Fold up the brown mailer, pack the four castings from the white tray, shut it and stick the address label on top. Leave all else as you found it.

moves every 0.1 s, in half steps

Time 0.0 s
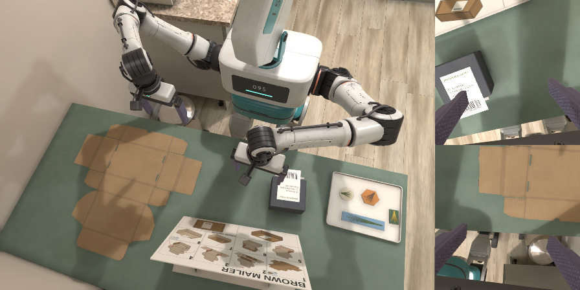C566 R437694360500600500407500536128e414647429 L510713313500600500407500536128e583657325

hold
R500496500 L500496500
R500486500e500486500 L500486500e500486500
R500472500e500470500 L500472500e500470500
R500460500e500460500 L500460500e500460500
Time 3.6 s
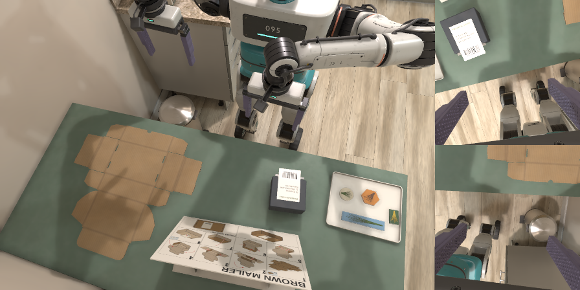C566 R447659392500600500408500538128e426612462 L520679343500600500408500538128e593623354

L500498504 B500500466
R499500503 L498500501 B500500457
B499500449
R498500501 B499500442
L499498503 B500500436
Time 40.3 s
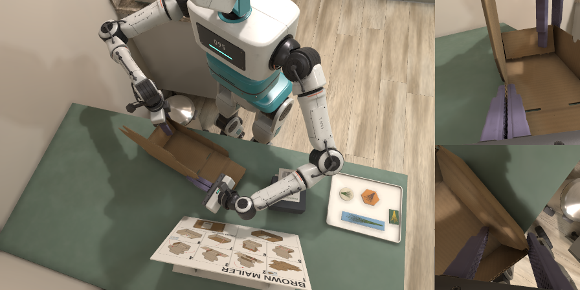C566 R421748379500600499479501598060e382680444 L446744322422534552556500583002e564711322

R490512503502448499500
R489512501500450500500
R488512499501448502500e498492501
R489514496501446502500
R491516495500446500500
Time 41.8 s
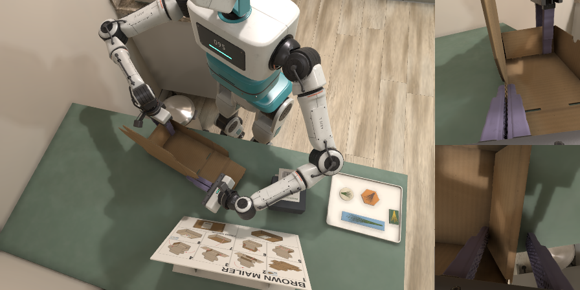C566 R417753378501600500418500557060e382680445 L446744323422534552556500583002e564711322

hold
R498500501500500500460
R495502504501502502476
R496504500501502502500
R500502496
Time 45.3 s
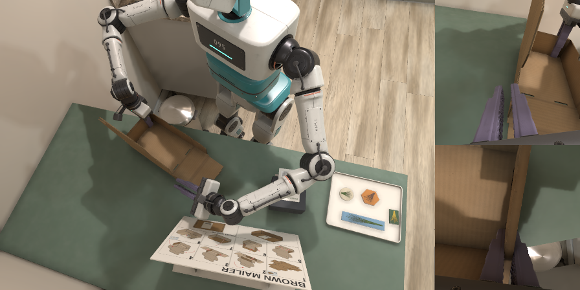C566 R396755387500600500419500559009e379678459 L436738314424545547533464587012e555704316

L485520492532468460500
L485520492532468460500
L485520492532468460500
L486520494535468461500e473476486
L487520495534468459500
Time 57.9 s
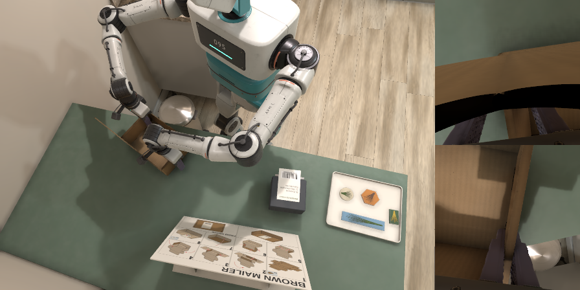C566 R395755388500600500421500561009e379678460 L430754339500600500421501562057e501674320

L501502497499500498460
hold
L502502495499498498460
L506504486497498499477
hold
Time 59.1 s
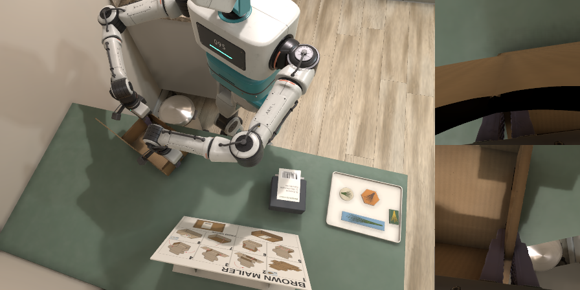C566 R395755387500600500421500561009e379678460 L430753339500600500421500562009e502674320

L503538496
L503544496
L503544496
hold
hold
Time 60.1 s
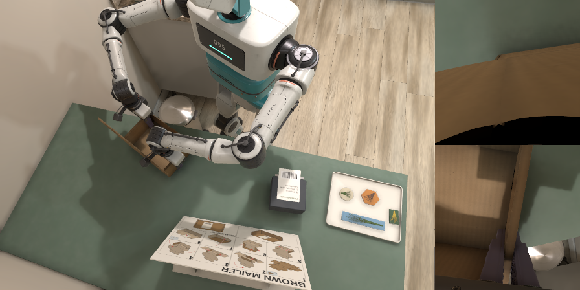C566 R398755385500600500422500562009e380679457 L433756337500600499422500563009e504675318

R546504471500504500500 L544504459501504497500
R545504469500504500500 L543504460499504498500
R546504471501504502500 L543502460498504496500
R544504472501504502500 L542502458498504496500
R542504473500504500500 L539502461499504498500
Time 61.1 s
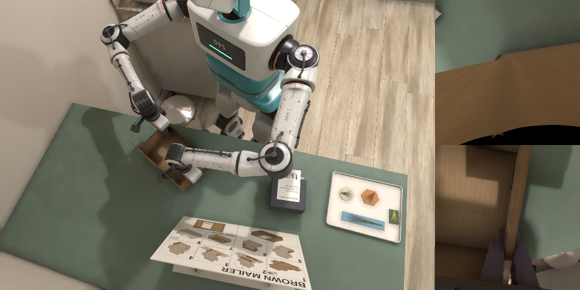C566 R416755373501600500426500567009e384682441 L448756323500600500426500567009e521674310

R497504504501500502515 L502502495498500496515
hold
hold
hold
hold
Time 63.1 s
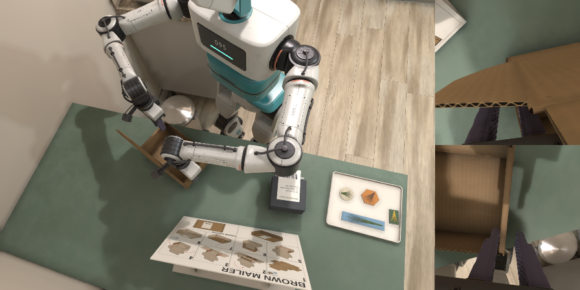C566 R415740375501600499425501566025e382676444 L450737320499600500426499567024e524665309

R500500500503492501500 L506486495
R502492499504490503500 L529462486498506496500
R503484496 L561452475499518498500
R500482496 L593466462500526500500e595484485
R498484496 L609486459500528500500e608492490
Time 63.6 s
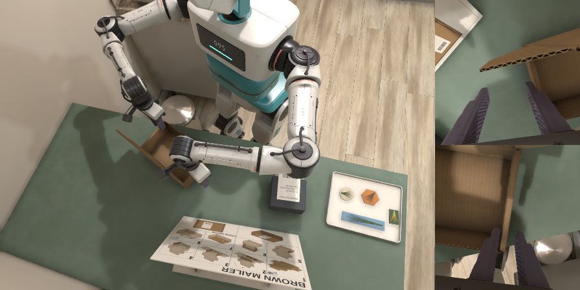C566 R415738375500600500422500562024e382674442 L463729315500600499435501576059e537661307

R496486495 L615498462499528498500e615502498
R496486495 L618500468499530498500e615504509
R493488495 L619500470502530499500
R488492493 L620500469501528497500
R485496492 L620500469501528497500
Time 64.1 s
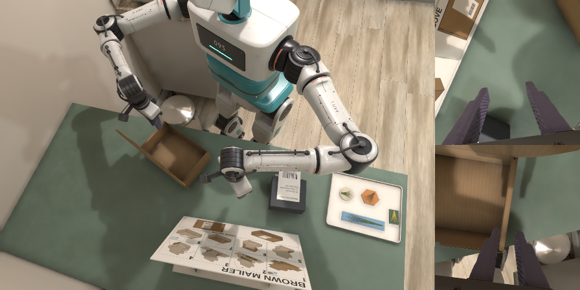C566 R413734373500600500422499562024e382672442 L496728305500600499458501591059e570663310

R485500492 L619500471501530497500
R485502492 L619498471501530497500
R486504494 L620498469499528498500
R489508496 L619500470499528498500
R495510498500500500500 L619500471501530497500
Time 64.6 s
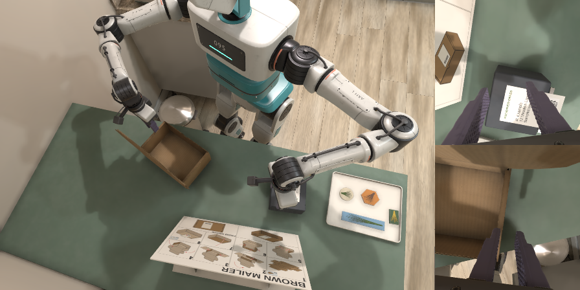C566 R409735372500600501422500562024e382673441 L529728297500600499485501599059e598668326

R497512499 L619500470501530497500
R499512498 L620500469499528498500
R500512500 L620500469499528498500
R500512500 L619498470499530498500e532514553
R500518500 L619500470499528498500e527516547
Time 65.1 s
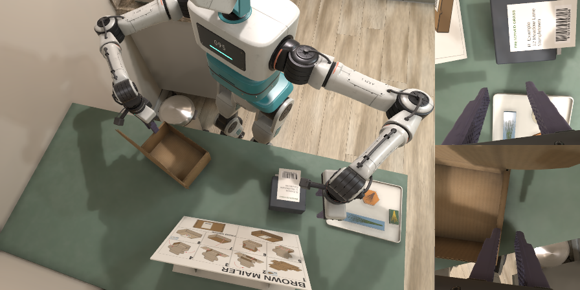C566 R409737371500600500422500562024e382674441 L562727288500600499513501599059e612671344

R500522500 L617506470501526497500e522510541
R500528500 L616514469501522497500e515510531
R499532503 L611524467499514498500
R499534503 L595530472499508498500
L572528479
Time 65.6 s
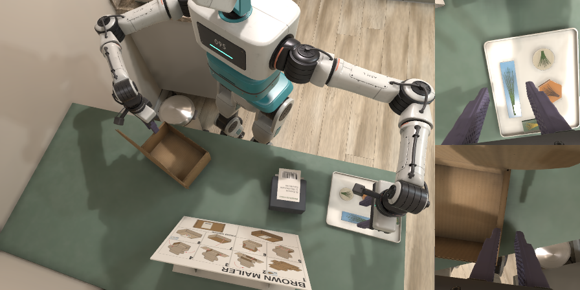C566 R409737371500600499422501562023e382674442 L594732281500600500529500596059e616673352

L543518484
L517508490
hold
hold
hold
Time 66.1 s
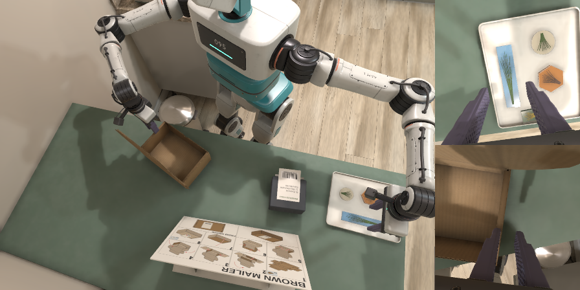C566 R409737371501600499422501562023e382674442 L600735279501600499529500596059e616673352

hold
R499534503 L496500497
L494500496
L493500495
L496500495
hold
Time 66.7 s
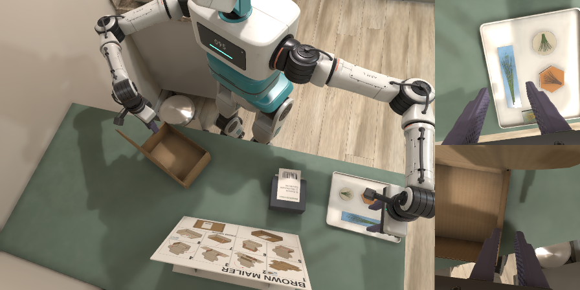C566 R409737371501600499422501562023e382674442 L599735279501600499529500596059e616672352

hold
R498500501 L501528502500500500489
R497466504502500499500 L504556505
R488428508494500492500 L504562505
R477412518485500483500 L504558505e500504500
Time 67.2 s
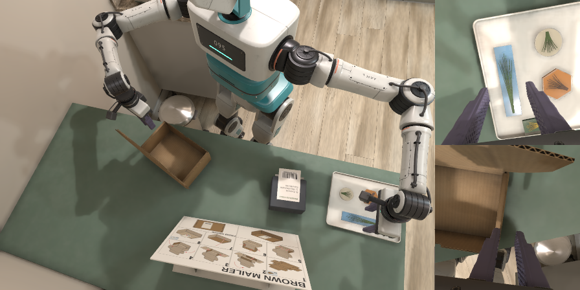C566 R407727373505600497422506562024e381671444 L600746280501600500529500596059e617673353

R470428525480500476500e484482581 L501552502e498508496
R467450525479500475500 L500544500
R478474515488500484500 L500526500
R494494505
hold
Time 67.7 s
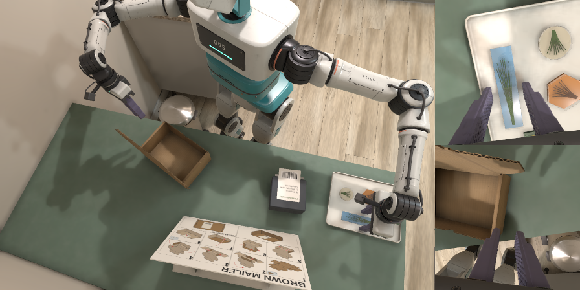C566 R402717377520597485424525560024e379669460 L600753280501600499529500596048e616674352

R500500500500500500500
hold
hold
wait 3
L501502502
L504502503
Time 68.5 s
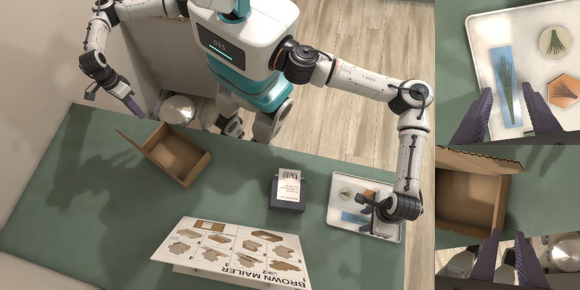C566 R402717377520597485424525560024e379669460 L600753280501600499529500596048e616674352

hold
L500500500
hold
hold
R486482511489502487500 L496506502
R473466522482504476500 L495510503503500501500
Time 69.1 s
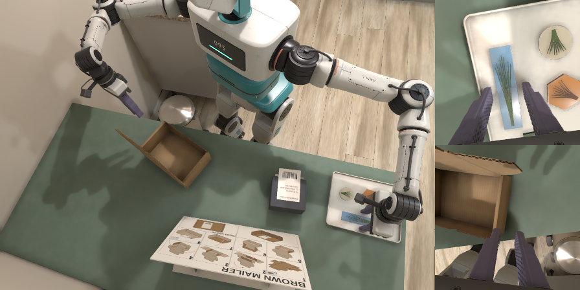C566 R400714378525595480427533559024e379670463 L600754280501600500529500596048e617674353

R478474519485502483500
R494492505495500494500 L501502502500500500500
L502504499
hold
hold
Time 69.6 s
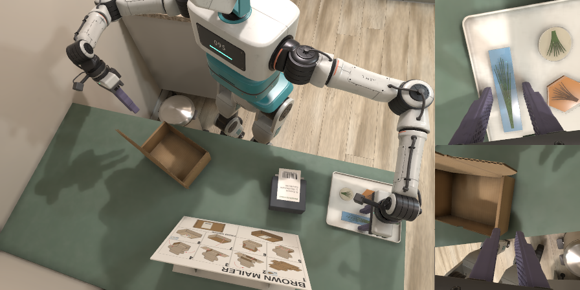C566 R398712380531592475429539558024e379671469 L600755280500600500529500596048e616674352

R498500501
R492492506496500495500 L500500500500500500460
R481478516488500484500 L500500500500500500460
R477476518487500482500 L500482500500500500460
R487486511491500491500 L500452500500500500460
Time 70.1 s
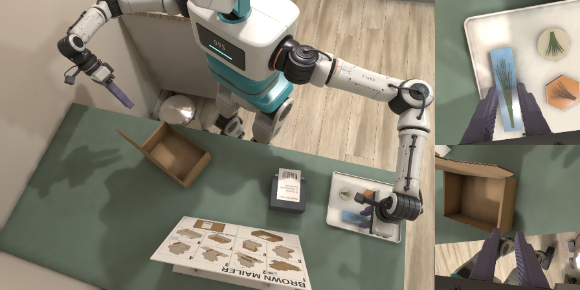C566 R394708383539587469433550555024e379672474 L600752280500600500529500596031e616673352

L496426502
L489408505e502500504
L468410513500502500500e501502502
L435428527500506500500
L410456539502510499500
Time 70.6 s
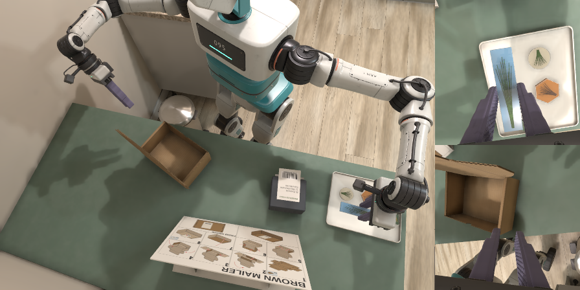C566 R394708383539586468433550555024e379672475 L590730285501600499532501595031e617673354

L393482545503510501500
L385498547503510501500e490504480
L383502547501510502500
L381502548501510502500
R500502500 L382504550503510501500
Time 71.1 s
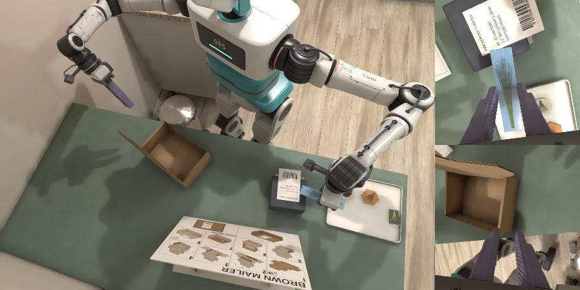C566 R394708383539586468433550555024e379671476 L562729296501600499540500592031e615672348

L382502550502510504500
L381502548502510504500e457492434
L381502548501510502500
L380502546501510502500
L380502546501512502500
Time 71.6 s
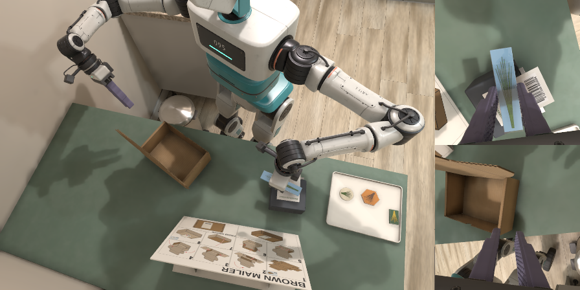C566 R394708383539586468433550555024e379672475 L526730311501600499550500587031e601668329

L380502546503512501500
L383500547501510502500
L387500550501510502500e393482438
L388502554501510502500e386478448
L387500552501510502500e378482459
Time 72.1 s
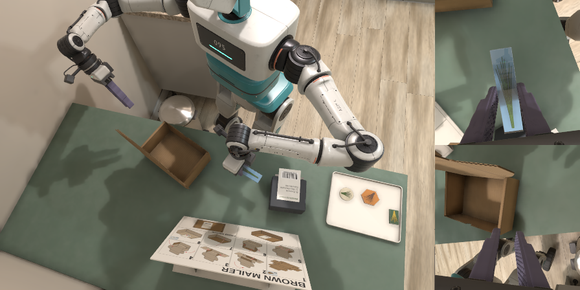C566 R394708383539587468433550555024e379672475 L495730325501600500558499581031e571663310

L387500547501508502500e377490470
L387500546501506502500e372490484
L389500547501504502500e376490495
L391500546499504503500e381494506
L393500545e390496515
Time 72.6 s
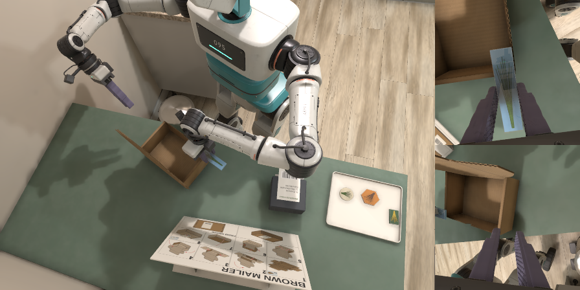C566 R394708383539587468433550555024e379672475 L467730337501600500562499578031e535660307

L392502543e392496525
L394504542
L396508541501502502500
L418534533
L455570517
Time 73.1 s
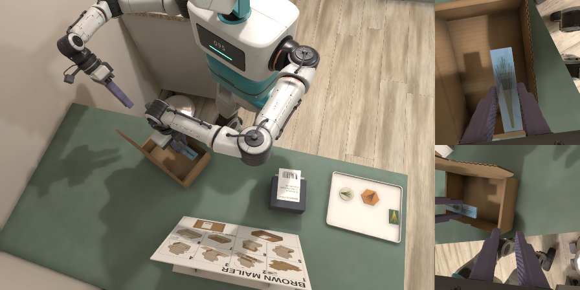C566 R394708383539586468433550555024e379672475 L439736349502600500563499578031e507662316

L486590502
L498588496e498542501
L501570497e500528500
Re500498500 L500550500
L500530500
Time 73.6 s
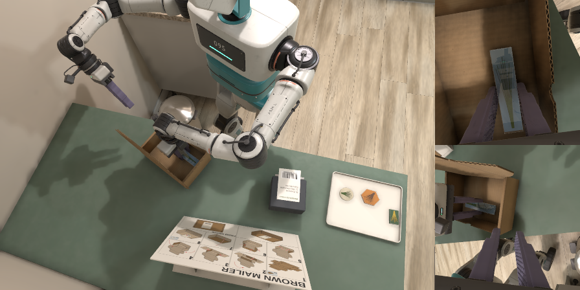C566 R394708383539586468433550555024e379672475 L438755349501600500563499578031e504672318

hold
hold
hold
hold
L502504499500500500510
hold
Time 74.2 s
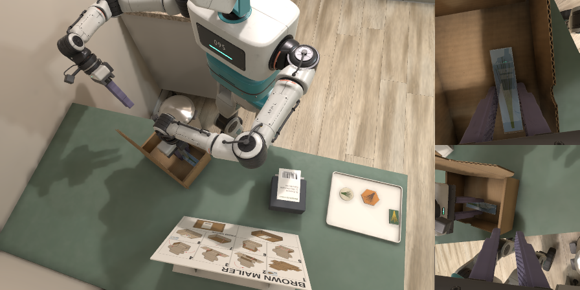C566 R394708383539586468433550555024e379672475 L438755349500600500563500578033e504672318

hold
hold
L501482497
L501450497
L500420500
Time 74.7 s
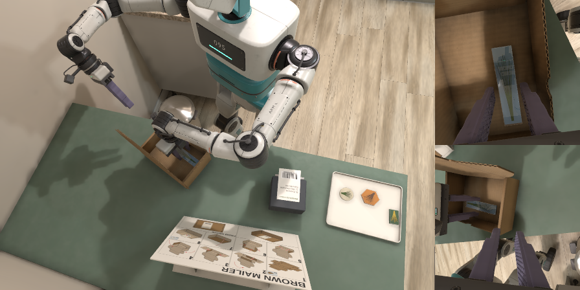C566 R394708383539586468433550555024e379672475 L438748349500600500563500578041e505670317

L500402500
L522410494500496500500
L560434482500488500500
L594462470499482498500
L613484463501478497500
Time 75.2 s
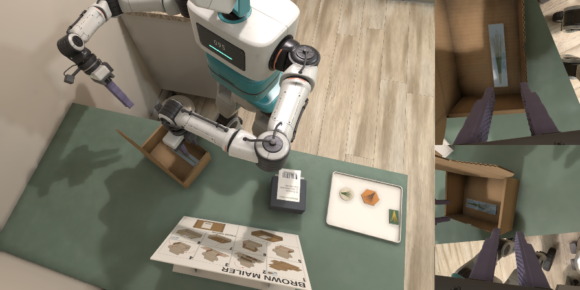C566 R394708383539586468433550554024e379672475 L453730344500600500555501584041e517660312

L624498463502476499500e626494466
L626500462502476499500
L625500460501474497500
L620502454501472497500
L612502446501470497500
